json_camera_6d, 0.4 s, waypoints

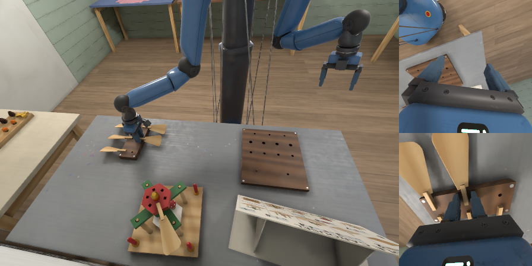R -305 24 938, 5 65 76, -17 75 -63, 27. L 559 -199 757, 17 76 62, 77 29 -57, 94. Base. Camera 721, -8 -65 -76
{"right": {"position": [-0.305, 0.024, 0.938], "rotation": [0.984, 0.102, -0.145, -0.171, 0.753, -0.635], "gripper": 0.027}, "left": {"position": [0.559, -0.199, 0.757], "rotation": [0.620, -0.575, 0.534, 0.766, 0.295, -0.571], "gripper": 0.094}, "base": [0.000, 0.000, 0.000]}

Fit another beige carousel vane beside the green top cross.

{"right": {"position": [-0.304, 0.024, 0.938], "rotation": [0.983, 0.103, -0.150, -0.175, 0.753, -0.634], "gripper": 0.000}, "left": {"position": [0.560, -0.198, 0.757], "rotation": [0.620, -0.575, 0.534, 0.766, 0.295, -0.571], "gripper": 0.094}, "base": [0.000, 0.000, -0.001]}
